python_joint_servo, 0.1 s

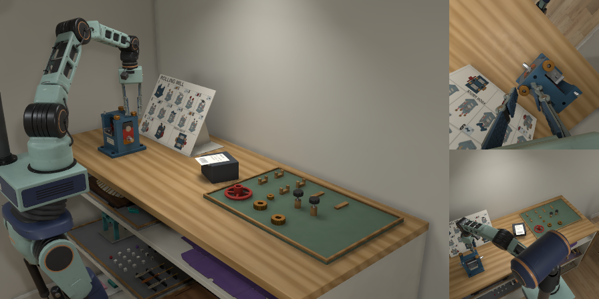R joints -46 47 -20 66 15 70 149, 532 361 187, 0 0 -100, -85 52 0, 36. Torso joints 420. Base. Camera -519 -1542 830, 59 72 -36, 77 -63 -1
arm.servo_j([-0.810, 0.816, -0.343, 1.150, 0.261, 1.218, 2.601])
arm.gripper.move(0.036)
torso.move(0.420)
base.move(0.000, 0.000, 0.000)

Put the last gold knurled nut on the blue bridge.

arm.servo_j([-0.810, 0.812, -0.344, 1.146, 0.259, 1.225, 2.600])
